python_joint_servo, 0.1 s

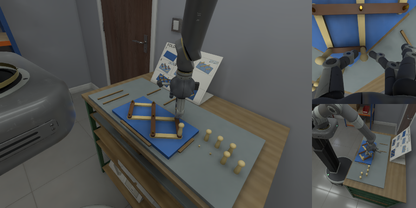R joints 36 55 31 107 -61 33 -9, 586 -80 92, 8 3 -100, 85 52 8, 30, tips 0 -28 175, 30 109 169, 0 25 178, -30 111 168. Torso joints 924. Base. Camera 67 -306 493, 69 46 -56, 59 -80 6
arm.servo_j([0.621, 0.961, 0.545, 1.872, -1.068, 0.571, -0.153])
arm.gripper.move(0.030)
arm.move_thumb(0.000, -0.028, 0.175)
arm.move_index(0.030, 0.109, 0.169)
arm.move_middle(0.000, 0.025, 0.178)
arm.move_ring(-0.030, 0.111, 0.168)
torso.move(0.924)
base.move(0.000, 0.000, 0.000)

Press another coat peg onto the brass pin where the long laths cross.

arm.servo_j([0.625, 0.954, 0.549, 1.875, -1.064, 0.575, -0.158])
arm.gripper.move(0.031)
arm.move_thumb(0.000, -0.028, 0.176)
arm.move_index(0.030, 0.122, 0.159)
arm.move_middle(0.000, 0.026, 0.178)
arm.move_ring(-0.030, 0.117, 0.163)
base.move(0.000, 0.000, -0.001)
